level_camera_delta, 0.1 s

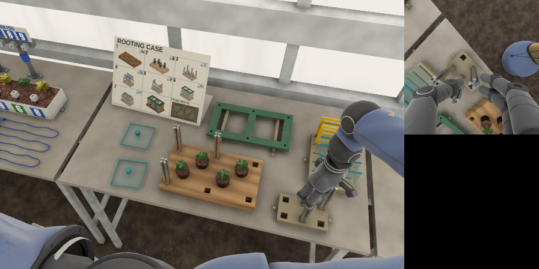R 340 926 472, 0 100 0, -86 -1 -51, 30, tips 0 -27 177, 15 26 178, -15 26 178. Base. Camera 1111, -1 79 61, 100 1 0

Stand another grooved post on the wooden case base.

R500518500501500500490t500504500i500496500m500496500 B500500500
